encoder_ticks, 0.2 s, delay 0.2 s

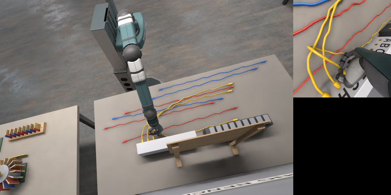R joints 77 76 67 14 -98, 169 -655 863, -50 -51 -70, 80 5 -60, 0, tips 18 35 107, 23 51 108, 7 45 63. Torso joints 817. Base. Camera 342 -909 2004, -17 43 -89, 98 1 -18
2930,2918,2805,2209,928,0,18,35,107,23,51,108,7,45,63,817,0,0,2048

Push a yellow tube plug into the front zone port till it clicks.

2929,2930,2781,2224,928,0,18,43,103,20,44,104,7,45,63,817,0,0,2048
